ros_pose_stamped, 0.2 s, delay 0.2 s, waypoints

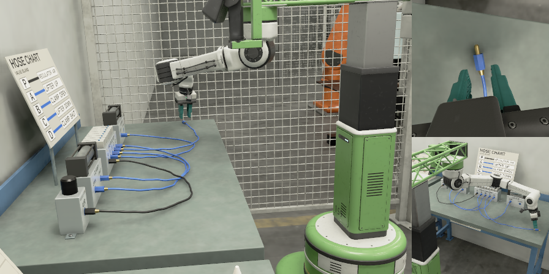R 560 -568 49, 7 -25 -97, -96 -27 0, 31. Base. Camera 699 1476 503, -11 -96 -27, -99 13 -4
pose: {position: {x: 0.5597, y: -0.5683, z: 0.0492}, orientation: {x: 0.789, y: -0.600, z: 0.103, w: 0.079}}
gripper: {position: 0.0315}
base: {forward: 0.0000, left: 0.0000, turn_left: 0.000}

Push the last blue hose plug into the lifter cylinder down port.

pose: {position: {x: 0.5610, y: -0.5736, z: 0.0268}, orientation: {x: 0.793, y: -0.596, z: 0.104, w: 0.075}}
base: {forward: 0.0005, left: -0.0007, turn_left: 0.000}
